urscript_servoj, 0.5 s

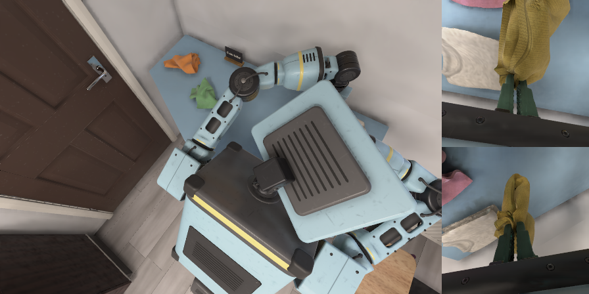R joints 133 27 -77 126 73 -87 106, 458 -15 1005, 52 29 -80, 1 94 34, 6. L joints 145 1 -99 59 113 -94 56, 579 -11 1006, 0 -1 -100, 1 100 -1, 7. Torso joints 324. Base. Camera 7 -20 1746, 25 30 -92, 58 -81 -10
servoj([2.3242, 0.4702, -1.3524, 2.2014, 1.2754, -1.5097, 1.8553]) # right
rq_move(241) # right
servoj([2.5248, 0.0249, -1.7236, 1.0291, 1.9737, -1.6450, 0.9837]) # left
rq_move(240) # left
set_torso([0.324])
set_base([0.000, 0.000, 0.0000])

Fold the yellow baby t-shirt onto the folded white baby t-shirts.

servoj([2.3271, 0.3725, -1.3570, 2.1363, 1.2560, -1.5015, 1.8449]) # right
rq_move(243) # right
servoj([2.5487, 0.1400, -1.7440, 1.1409, 1.9843, -1.6321, 1.0201]) # left
rq_move(245) # left
set_torso([0.322])
set_base([0.000, -0.013, -0.0375])
